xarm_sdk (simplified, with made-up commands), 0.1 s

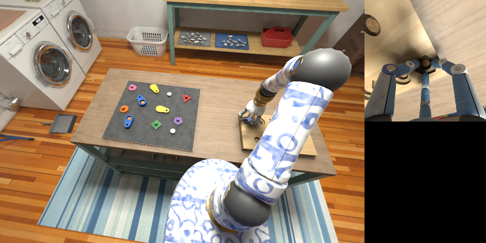R 505 -147 50, 1 0 -100, 85 53 1, 31, tips 0 -23 147, 21 11 147, -20 12 147. Base. Camera 8 159 777, 52 6 -85, 12 -99 0
arm.set_servo_cartesian([504.8, -146.6, 50.5, 179.6, 0.2, 121.7])
arm.set_gripper_position(183)
arm.move_thumb(0.0, -23.2, 146.5)
arm.move_index(20.7, 11.3, 147.0)
arm.move_middle(-19.9, 11.8, 146.8)
base.move(0.0, 0.0, 0.0)

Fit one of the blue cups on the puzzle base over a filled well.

arm.set_servo_cartesian([504.8, -146.6, 58.5, 179.6, 0.2, 121.7])
arm.set_gripper_position(184)
arm.move_thumb(0.0, -22.9, 146.5)
arm.move_index(20.8, 11.4, 147.0)
arm.move_middle(-20.0, 12.0, 146.7)
